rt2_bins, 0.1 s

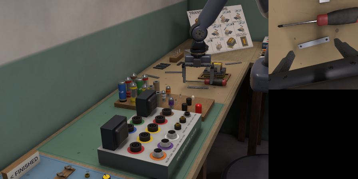R 394 157 840, 0 0 -100, -98 -18 0, 110. Base. Camera 28 1426 1329, 45 -81 -37, -89 -46 -7

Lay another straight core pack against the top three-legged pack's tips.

0 128 128 122 128 128 128 0 128 128 128
